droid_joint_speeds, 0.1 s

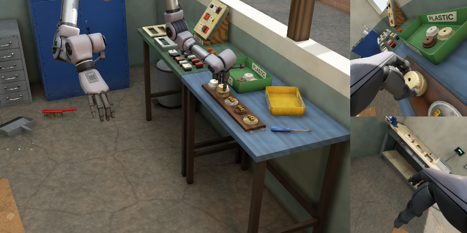R joints 25 25 93 25 -81 1, 592 -425 1087, 0 0 -100, 100 0 0, 96, tips 15 -12 123, 26 105 124, 5 106 125, -16 106 122, -40 102 103. L joints 5 5 74 -14 -110 148, 314 385 825, 0 0 -100, 87 -49 0, 44, tips 15 -17 124, 23 -76 125, 5 -75 125, -12 -43 56, -28 -40 51. Torso joints 607. Base. Camera 1799 -988 1820, -70 51 -50, 59 81 0

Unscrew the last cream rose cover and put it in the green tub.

[-0.01, 0.00, 0.01, 0.00, 0.00, 0.00, 0.00, 0.000, 0.000, 0.000, 0.000, 0.000, 0.000, 0.000, 0.000, 0.000, 0.000, 0.000, 0.000, 0.000, 0.000, 0.000, -0.33, -0.03, 0.72, -0.51, -0.02, -1.01, 0.69, 0.000, 0.000, 0.000, 0.000, 0.000, 0.000, 0.000, 0.000, 0.000, 0.000, 0.000, 0.000, 0.000, 0.000, 0.000, 0.000, 0.000, 0.000, 0.00]
